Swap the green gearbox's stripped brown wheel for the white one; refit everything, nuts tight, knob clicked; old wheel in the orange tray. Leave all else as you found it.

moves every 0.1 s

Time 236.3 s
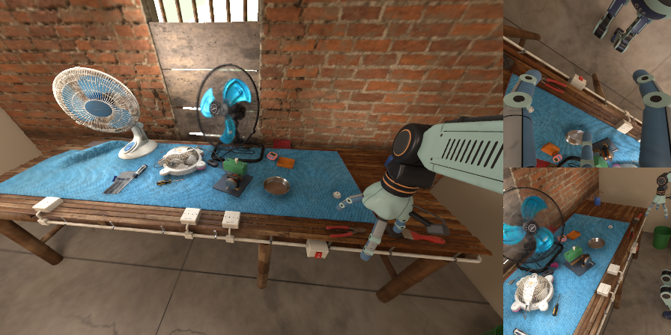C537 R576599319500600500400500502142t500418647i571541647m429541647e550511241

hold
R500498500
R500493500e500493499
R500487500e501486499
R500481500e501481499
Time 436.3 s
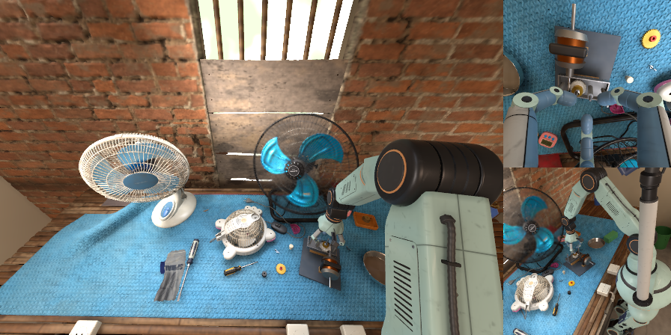C537 R576672352503600499427503569034t500475632i522512633m478512632e564540303

R456512478
R454513479500500501500
R453512480
R453512481
R453513483500501501500
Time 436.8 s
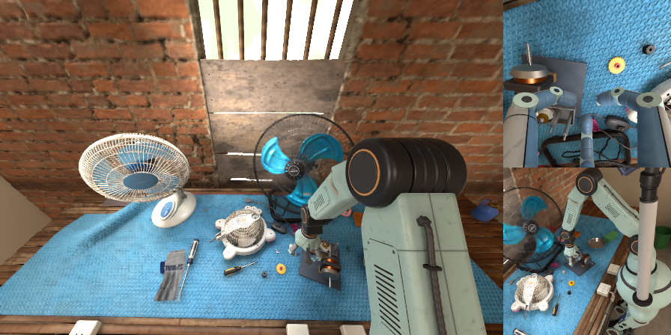C537 R551679341503600499427503569034t500475632i522512633m478512632e552539303

R451513484500501502500
R451512487
R450513488
R450514490500500501500
R452516492501500502500
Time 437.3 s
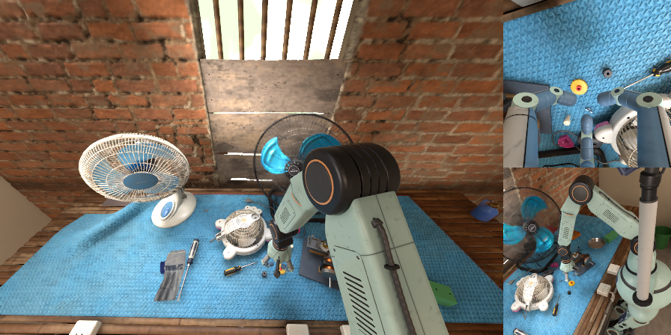C537 R524686334501600500428501569034t500475632i522512633m478512632e535542305

R462526494
R474534496
R486531498
R495522499
R499512499
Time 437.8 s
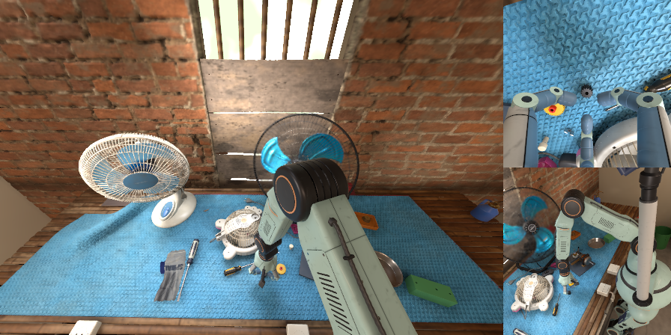C537 R513700333500600500428500569034t500475632i522512633m478512632e525554311

hold
hold
hold
R501506500500501500500t500501500i498499499m502500500
R501513500t500504499i495497498m505498498
R500516500t500501500i498499499m501500499
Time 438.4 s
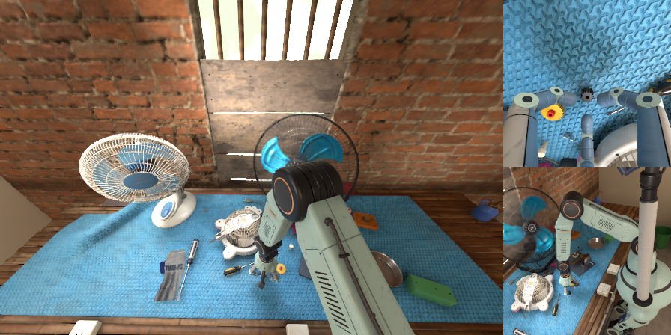C537 R514703333500600500429500570031t500476632i520511632m480512632e524558313

R500516500t500503499i496498498m504498498
R500514499t500500501i499500500m501500500
R500512500t500503499i496498499m504497499
R500507500t500500501i502501502m498501502
Rm498501502
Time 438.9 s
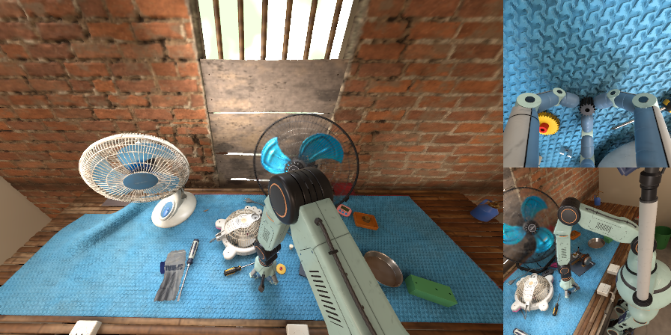C537 R514710333500600500429500570024t500479632i517510631m483510631e523564316

hold
hold
Rt500505500i496498500m504498500
hold
Rt500505500m504497500
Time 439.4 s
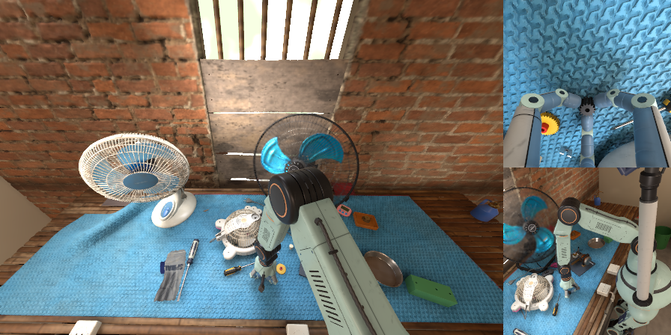C537 R514710333500600500428500570022t500482632i517510633m483510633e523564316

Rt500504500i496497500m504497500
Rt500503500i496497500m504497500
Rt500504500i496498500m504498500
Rt500500499i498499498m502499498
Rt500502498i496498496m504498496
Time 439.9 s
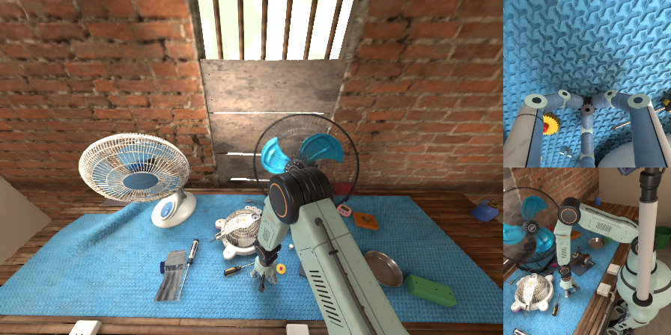C537 R514710333500600500428500570015t500485633i514508633m486508633e523564316

Rt500504496i493496494m507496494
hold
Ri494497496m506497496
Ri494497497m506497497
hold
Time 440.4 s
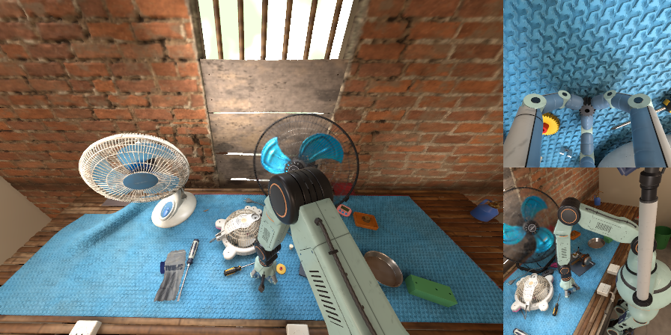C537 R514710333500600500429500570014t500485631i513507632m487507632e523564316

Rt500503498
hold
R500497500
R500493500
R501482501
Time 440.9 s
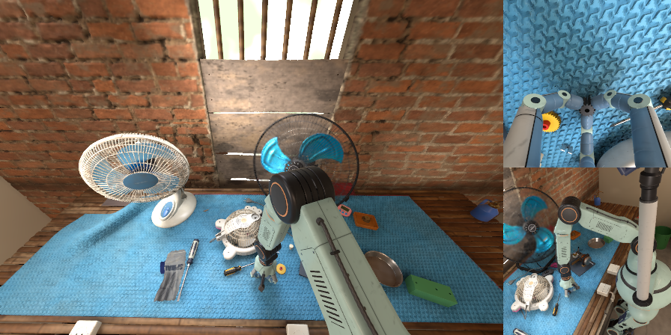C537 R514708333500600500429500570014t500485631i513507632m487507632e523562315

R503468502
R511459504
R521456507
R531460511
R539470513
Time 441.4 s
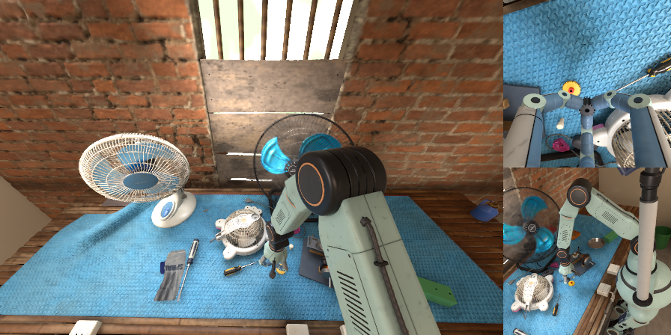C537 R525686336500600500428499570014t500485631i513507632m487507632e533545307

R545477516
R549483517
R550486517
R550486517
R549487516
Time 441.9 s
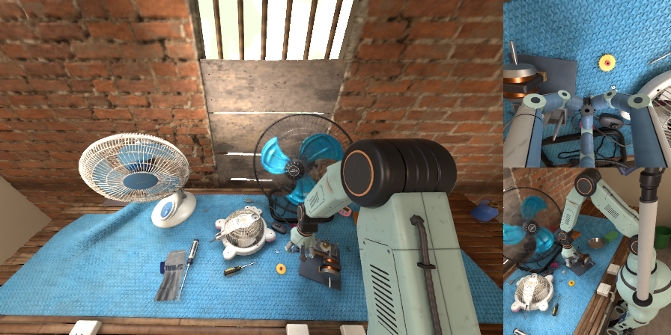C537 R551677345499600500428500570014t500485631i513507632m487507632e550539304

R550487517
R550487517
R550487517
R548490516
R546496515i495496496
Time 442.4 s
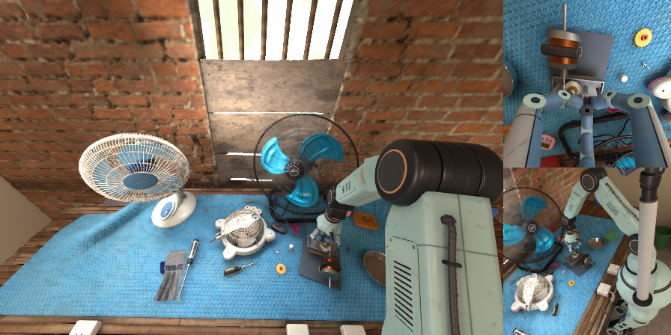C537 R579671354500600500428500570014t500485631i513507632m487507632e564540303

R536504512
R520514507
R507515503
R501507501
hold
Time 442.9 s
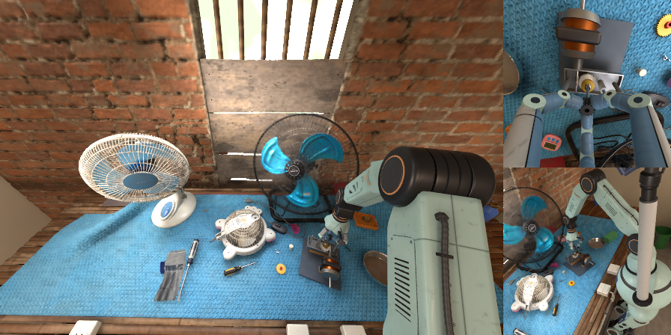C537 R587675357500600500428500570014t500485631i513507632m487507632e570545307

hold
R499501500
R499503500
R499505500
R499505500
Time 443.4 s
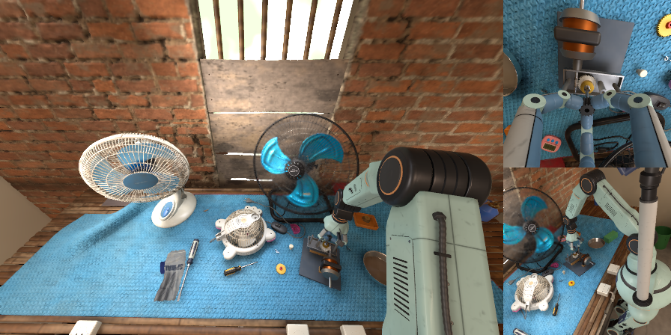C537 R586677357500600500428500570014t500485631i513507632m487507632e570546307

R500505500
R500505500
R500504500
R500502500m505496496
hold
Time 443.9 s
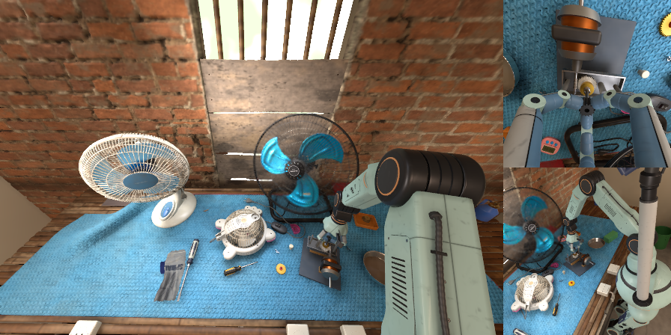C537 R586679357500600500428500570014t500485631i513507631m487507632e570547308

hold
R500509500
R500518500
R500519500
R500514500
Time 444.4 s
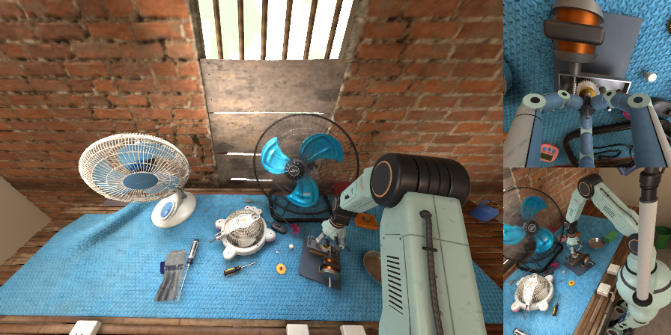C537 R586685357500600500428500570014t500485631i513507631m487506631e571551311

R500508499
hold
R500500500
hold
Rt500503499i496498498m504498498
Rt500501499i499499499m502499499
R500500500t500499500i501500500m499500500
Rt500497500i503501500m497501500
Rt500495500i504502500m496502500
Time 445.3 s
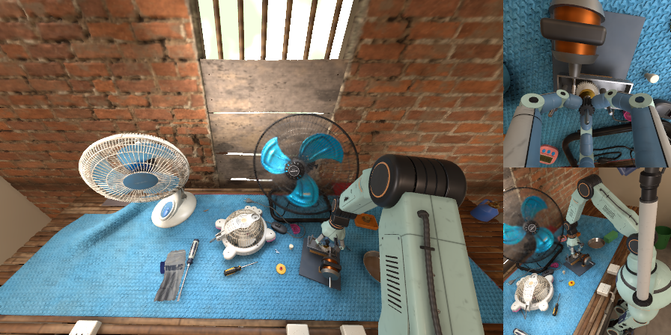C537 R586687357500600500428500570018t500483631i515507631m485507632e571552312

hold
Ri502502500m497502500
Rt500499501i502502501m498502501
Rt500499501m499502501
R500499500
hold
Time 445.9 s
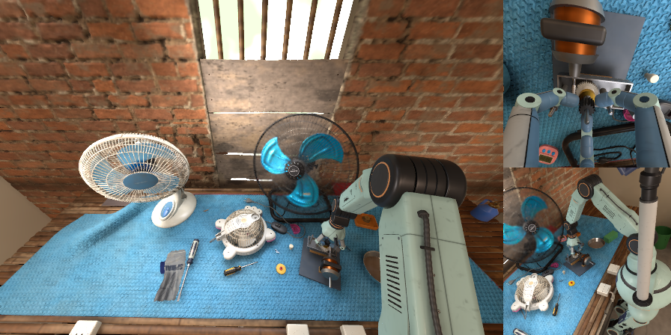C537 R586686357500600500428500570026t500479632i518510632m482510632e571552312

hold
Rm499501500
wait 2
R500491500t500490500i509506500m491505500
R500482500
R500477500
R499476500t500497500
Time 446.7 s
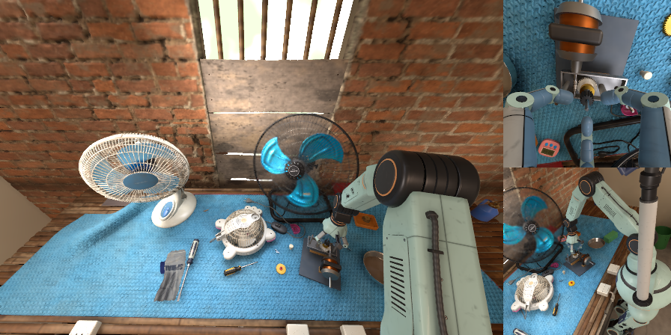C537 R586681357500600500428500570044t500470632i526515632m474515633e570548309

R493474498m499501500
R484476495499502501500
R471488490499504501500
R460501486500504500500
R455508485500504500500
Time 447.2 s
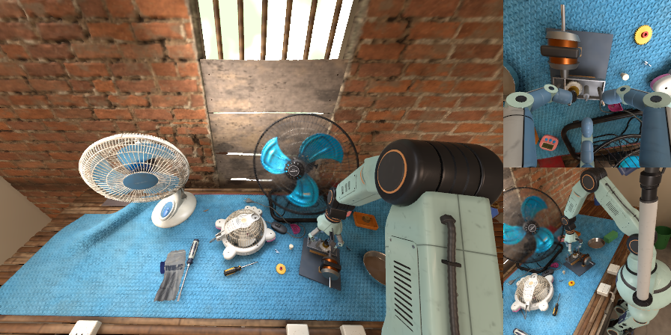C537 R574672353500600500432500573048t500468633i528516632m472516633e563540303

R454509484500505500500
R455509484500505500500
R455510484500505501500
R456513485500505501500
R457516485500505500500
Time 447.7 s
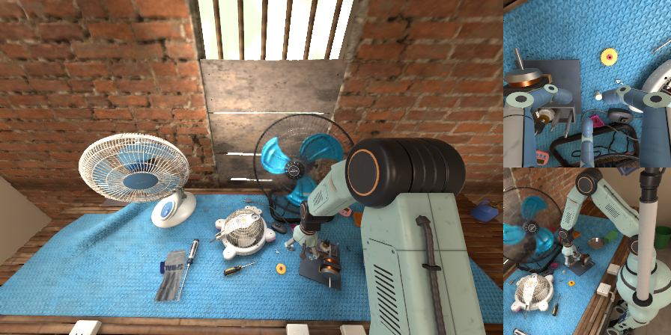C537 R549677344500600500439500579048t500468633i528516632m472516633e550539303

R462523487500504500500
R467532488500503501500
R477538491500503501500
R486537495
R493531497
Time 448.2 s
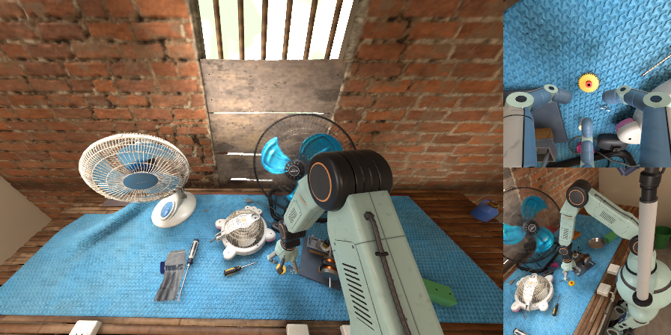C537 R534695339500600500444500583048t500468633i528516632m472516633e540551312

R497521499
R499510500
R500503499
hold
hold
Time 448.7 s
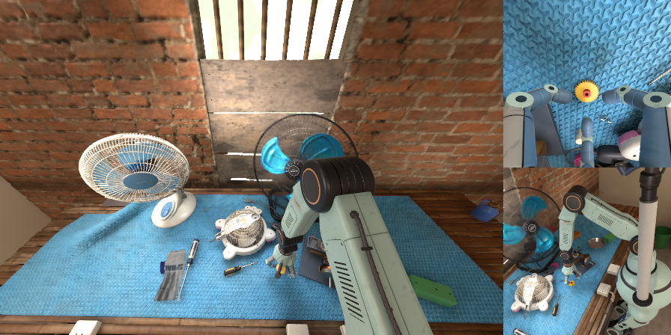C537 R533700338500600500444500583048t500468633i528516632m472516633e539555315

R500507500
R501514500
R501517500
R500517500
R500516500
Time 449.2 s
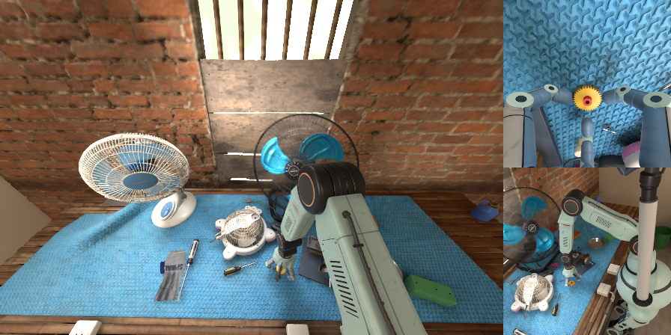C537 R533706338500600500444500583048t500468633i528516632m472516633e538561318

R500514500500501500500
R500508500
R500502500500500500500
hold
hold
Rt500504500i496497500m504497500
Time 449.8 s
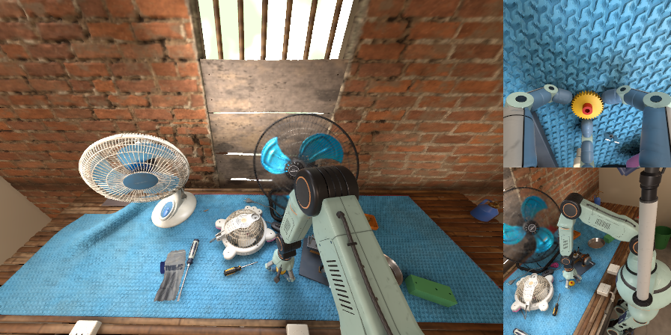C537 R533711339500600500444500583048t500468633i528516632m472516633e538565320

hold
Rm504498500
Rt500506500i496498500m504498500
Rt500506500i500501500m501500500
Rt500502499i498499499m502499499
